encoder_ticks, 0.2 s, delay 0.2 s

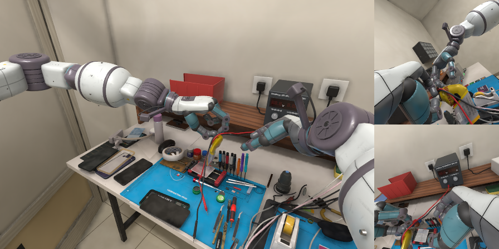R joints 114 84 -80 108 112 -39 40, 718 -370 263, 3 77 -64, 99 -12 -10, 45, tips 22 25 153, 30 90 154, 6 91 154. L joints 126 24 -99 100 -119 8 -150, 727 -270 250, 19 -59 -78, -23 75 -62, 0, tips 24 -45 133, 27 -68 135, 9 -55 79. Torso joints 344. Camera 241 -473 560, 74 49 -47, 54 -84 -2
3345,3003,1138,3272,3326,1599,2503,45,22,25,153,30,90,154,6,91,154,3476,2317,927,3189,698,2134,337,0,24,-45,133,27,-68,135,9,-55,79,344

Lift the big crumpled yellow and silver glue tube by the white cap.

3346,3003,1139,3273,3325,1598,2504,45,22,25,153,30,91,154,6,91,154,3481,2317,924,3188,723,2132,319,0,25,-54,129,29,-59,130,9,-55,79,343
